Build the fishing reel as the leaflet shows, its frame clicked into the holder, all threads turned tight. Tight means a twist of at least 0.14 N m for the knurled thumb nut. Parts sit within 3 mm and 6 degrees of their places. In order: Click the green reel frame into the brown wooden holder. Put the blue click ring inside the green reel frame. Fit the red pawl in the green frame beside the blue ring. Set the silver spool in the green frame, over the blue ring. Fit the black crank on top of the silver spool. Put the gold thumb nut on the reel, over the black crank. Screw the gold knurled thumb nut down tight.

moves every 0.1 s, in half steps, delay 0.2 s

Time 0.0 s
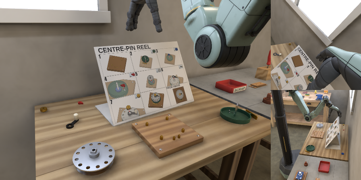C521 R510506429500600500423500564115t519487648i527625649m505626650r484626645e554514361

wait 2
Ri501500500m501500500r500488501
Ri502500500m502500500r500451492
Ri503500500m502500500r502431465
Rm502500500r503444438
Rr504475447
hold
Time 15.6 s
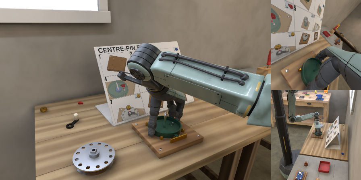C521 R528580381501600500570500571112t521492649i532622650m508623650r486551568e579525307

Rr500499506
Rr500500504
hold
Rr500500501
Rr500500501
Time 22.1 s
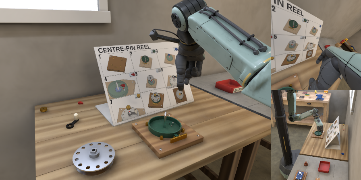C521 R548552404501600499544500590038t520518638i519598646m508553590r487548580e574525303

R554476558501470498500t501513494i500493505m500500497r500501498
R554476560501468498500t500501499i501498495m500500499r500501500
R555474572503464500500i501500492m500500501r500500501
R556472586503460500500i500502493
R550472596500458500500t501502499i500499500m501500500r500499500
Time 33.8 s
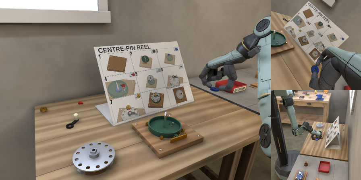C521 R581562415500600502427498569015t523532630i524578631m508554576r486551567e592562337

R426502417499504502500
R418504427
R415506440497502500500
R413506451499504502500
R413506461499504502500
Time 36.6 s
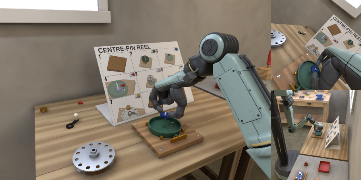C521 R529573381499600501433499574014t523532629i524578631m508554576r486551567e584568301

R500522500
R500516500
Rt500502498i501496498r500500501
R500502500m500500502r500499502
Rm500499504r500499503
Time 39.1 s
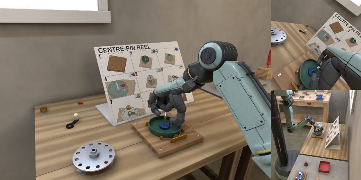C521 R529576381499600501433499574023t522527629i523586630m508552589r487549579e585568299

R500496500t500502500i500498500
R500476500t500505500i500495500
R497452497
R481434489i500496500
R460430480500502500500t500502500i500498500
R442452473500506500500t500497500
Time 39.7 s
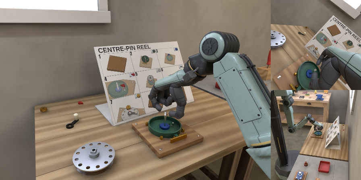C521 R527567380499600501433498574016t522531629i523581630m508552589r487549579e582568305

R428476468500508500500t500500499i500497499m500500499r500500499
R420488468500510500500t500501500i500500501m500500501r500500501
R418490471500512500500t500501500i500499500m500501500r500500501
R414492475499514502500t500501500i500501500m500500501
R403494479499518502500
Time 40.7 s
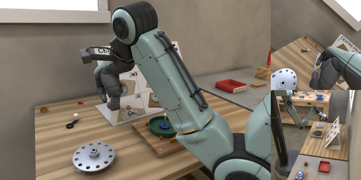C521 R481558369500600501454499589014t522533628i523580630m508552590r487549580e554563317

R405506558502520501500
R414510572502520501500
R427514585500520503500
R439516595500520503500
R453520604503520503500
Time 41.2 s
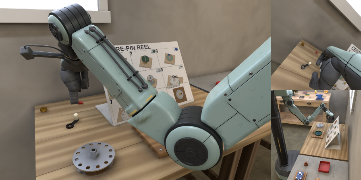C521 R453559383501600501472499596014t522533628i523580630m508552590r487549580e532552325

R463522607503520503500
R476526607502520504500
R485528602502518504500
R492530594502516501500
R498532587502516501500
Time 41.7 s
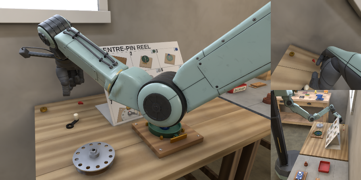C521 R441566413501600501493499600014t522533628i523580630m508552590r487549580e518535341

R500536581503514503500
R502542572503510503500
R506546562502508501500
R505544544
R506534524500502503500
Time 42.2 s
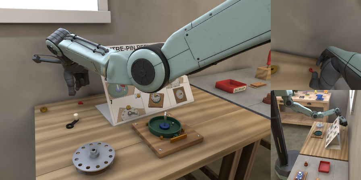C521 R440577434501600502505498600014t522533628i523580630m508552590r487549580e513521352

R506520508
R503508503
hold
hold
hold
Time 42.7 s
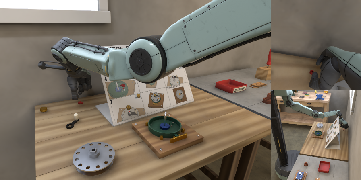C521 R441581436500600502505498600014t522533628i523580630m508552590r487549580e513520354

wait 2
R503518503
R503536505
R502536504
R500526500
R501514498
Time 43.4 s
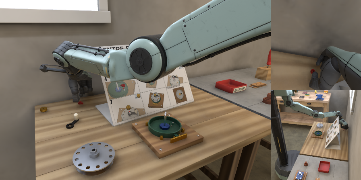C521 R441586437500600502505498600014t522533628i523580630m508552590r487549580e513519355

hold
hold
hold
Rt500503500i500497500
Rt500505500i500495500
hold
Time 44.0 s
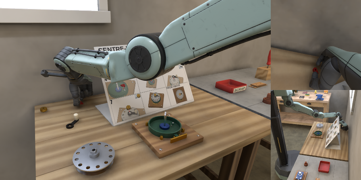C521 R441589437500600502505498600014t522533628i523580630m508552590r487549580e513519355

Ri500495500
Ri500495500
Rt500501500i501495500
Rt500502500i501495500
Rt500503500i500495500
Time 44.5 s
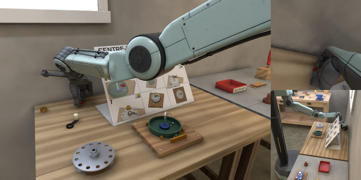C521 R441589437500600502505498600005t522538629i524571631m508552590r487549580e513519355

Rt500504500i500495500
Rt500501499i500499499r500500499
R500502500t501503498i501497498m500500497r500500497
Rt501504497i501496497m500499496r500500496
R500498500m500500496r500500496
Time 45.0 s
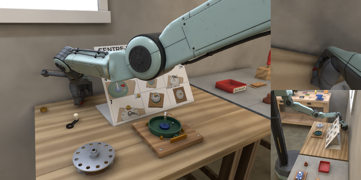C521 R441589437500600502505498600002t522539629i524568631m508552589r487549579e512518355

R500492500t500506498i501495498m500500496r500500497
R500484500m500500496r500500497
R500480500m500500496r500500497
R500476500m500500496r500501497
R500470500m500500496r500501497
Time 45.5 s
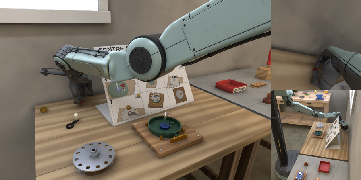C521 R441586437500600502505498600002t522539629i525568631m508552582r487549573e513519354

R500472500
R500480500m500501497r500501497
R500490500
hold
Rt501505498m500501499r500501499
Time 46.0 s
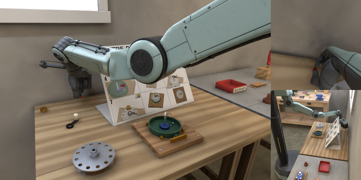C521 R442580437500600502505498600002t522539629i525568631m508553577r487550569e513520354

hold
hold
R502496478
R504492451
R503492424501502498500
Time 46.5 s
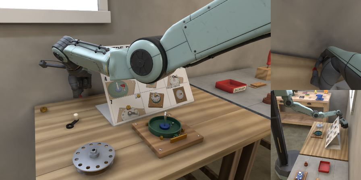C521 R442580437500600502506498600003t522539629i525568631m508554576r487551568e513520354

R497490407
R496490395500502500500
R500492391500502500500
R507496389500502500500
R515498388500502500500
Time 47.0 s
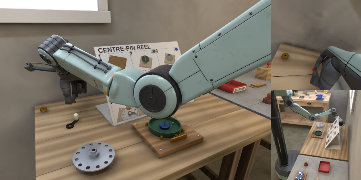C521 R442577410499600503507497600003t522539629i525568631m508554576r487551568e519537337

R524502390501502498500
R531506393501502498500
R542512397
R549520403498502499500
R548528420498504499500
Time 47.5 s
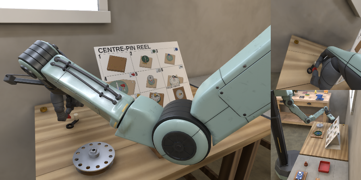C521 R449578380498600505509495600003t522539629i525568631m508554576r487551568e529551321

R543534439
R528534463
R514532483
R505524494500500500500
R501518498500500500500
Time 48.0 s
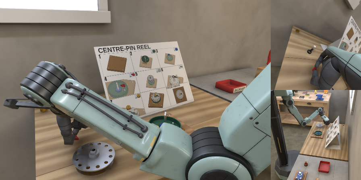C521 R458586366498600505510495599003t522539629i525568631m508554576r487551568e539558313

R500512500
R500506500
R500502500
hold
hold
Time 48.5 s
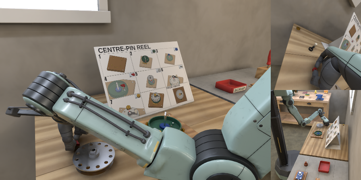C521 R458589366498600505510495599003t522539629i525568631m508554576r487551568e540559313

Rt500503499i500497498
Rt500501500i500499500
Rt500499500i500501500
hold
Rt500498500i500502500
Rt500496500i499506500m500499505r500498505
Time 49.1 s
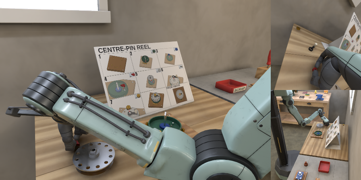C521 R458589366498600505510495599003t522539629i525568631m508554576r487551568e540559313

Rt500494500i499509500m500498509r500499506
Rt500493501i499509499m500498509r500499506
Rt500497500m500500507r500499506
Rm500501505r500499506
R500494500t500501499r500499504
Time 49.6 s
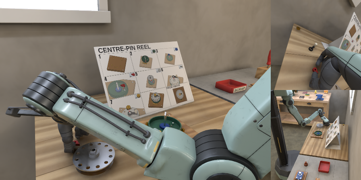C521 R458589366498600505510495599015t522531629i524580630m508552586r487549575e540559313

R500476500
R500464500
R500468500
R500478500
R500490500
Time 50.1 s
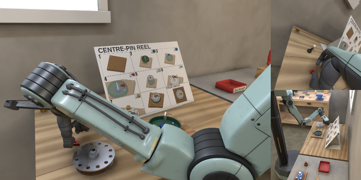C521 R458583366498600505510495599015t522532629i523580630m508553589r487548579e539558313

R500498500
hold
hold
R500496500500486500500
R500492500500470500500
R500492500500456500500
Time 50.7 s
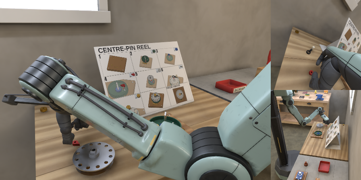C521 R458581366498600505506495600015t522532629i523580630m508553589r487548579e539558313

R500494500498444499500
R499494502500440500500
R499494502499440502500
R500494500499440502500
R500492500500438500500
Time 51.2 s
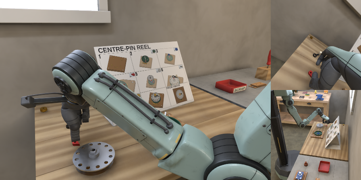C521 R458579366497600503456496590015t522532629i523580630m508553589r487548579e550562314

R498494499498438499500
R497494500497440500500
R497494500499440502500
R497494500500438500500
R497498500500438500500
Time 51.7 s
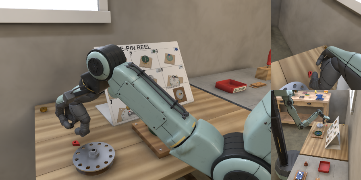C521 R458578366497600501416497554015t522532629i523580630m508553589r487548579e554563317

R496502499498440499500
R497506500498440499500
R497506500500438500500
R498506499498438499500
R500506500498438499500
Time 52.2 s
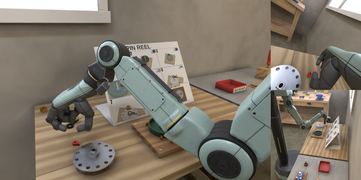C521 R457578365497600500400497498015t522532629i523580630m508553589r487548579e551561325

R499506502500440500500
R497506500500440500500
R498506499500440497500
R500506500501440498500
R498506499500446500500
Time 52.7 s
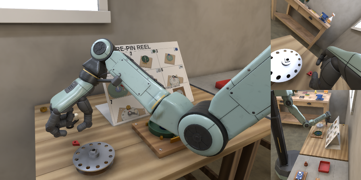C521 R456580365499600499422498437015t522532629i523580630m508553589r487548579e540552338

R498506499500456500500
R500506500500470500500
R500504500500482500500
R499502502500492500500
R500500500
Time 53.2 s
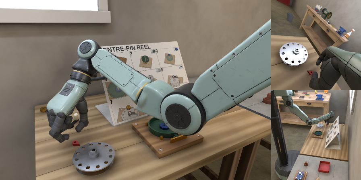C521 R456582365499600498451498413015t522532629i523580630m508553589r487548579e532545343

hold
hold
hold
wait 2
R502518501
R504534501
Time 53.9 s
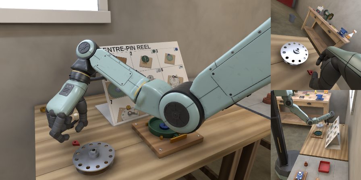C521 R456582365499600498451498413015t522532629i523580630m508553589r487548579e532545343

R504536501
R502526501501500498500
R500514500
hold
hold
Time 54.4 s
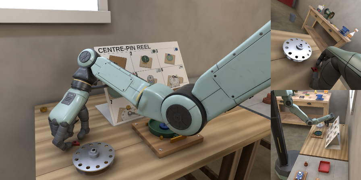C521 R457589365500600499451499413015t522532629i523580630m508553589r487548579e533546342

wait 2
Rt500502500i500498500
Rt500505500i500495500
hold
Ri500495500
Ri501495500
Rt500501500i501495500
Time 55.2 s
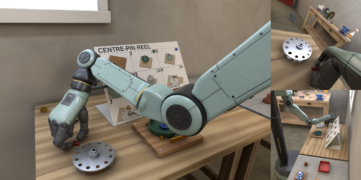C521 R457589365500600499451499413009t522537629i524576630m508553589r487548579e533546342

Rt500502500i501495500
Rt500503500i500495500
Rt500503500i500495500
Rt500500499i500499500
Rt501502498i501498498m500500499r500500499
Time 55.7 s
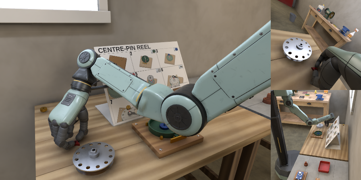C521 R457589365500600499451499413003t522539629i525569631m508553589r487548579e533546342

Rt501504498i501497497m500500496r500500496
R500500500t501506498i501495498
R500494500m500500496r500500496
R500488500t500505498m500500496r500500497
R500482500m500500496r500500497
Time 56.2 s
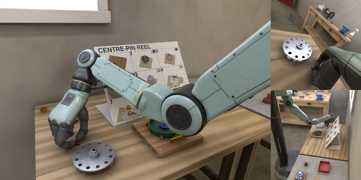C521 R457589365500600499451499413003t523539629i525569631m508553585r487548576e533546342

R500478500m500500496r500501497
R500474500
R500472500m500500496r500501497
R500476500
R500484500m500501497r500501497
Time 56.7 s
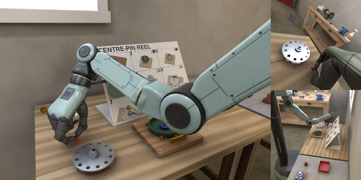C521 R456583365499600499451499413003t522539629i525568631m508553580r487549571e532545343

hold
R500498500
Rr500501499
hold
R503500503
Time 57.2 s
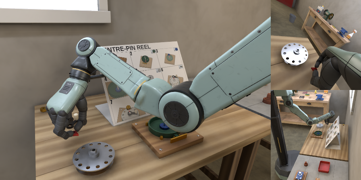C521 R456580365500600499451499413003t522539629i525568631m508554576r487551567e532545343

R511490515500504500500
R523478532499510502500
R538462548499526502500
R550450555500544500500
R554446550500554500500
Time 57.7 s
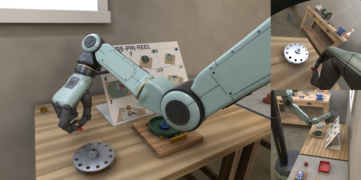C521 R460577370499600498446498416003t522539629i525568631m508554576r487551567e534545345

R556448539498558499500
R561450530498560499500
R566454524500560500500
R571464520500560500500
R578474518500560500500
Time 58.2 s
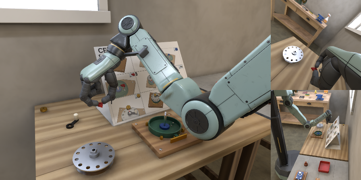C521 R476562382498600499410497456003t522539629i525568631m508554576r487551567e547552345

R582486517498560499500
R584496515500560497500
R584504515501560498500
R584508515501560498500
R583512512500560497500
